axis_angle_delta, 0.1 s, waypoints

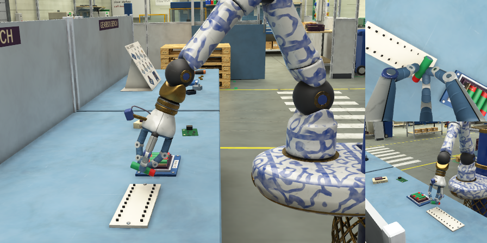R 520 169 929, 38 12 -92, -1 -99 -14, 9, tips 0 -24 147, 5 4 146, -6 4 146. Base. Camera 357 1224 1311, 6 -97 -24, -100 -5 -2

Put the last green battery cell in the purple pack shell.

position: -1.4 -11.1 0.0; rotation: -0.89 0.42 -0.18 18.9; gripper: 0.1; thumb: 0.0 1.2 -0.5; index: -1.4 -0.8 -0.9; middle: 1.3 -0.7 -0.8
base: 0.0 0.0 0.0
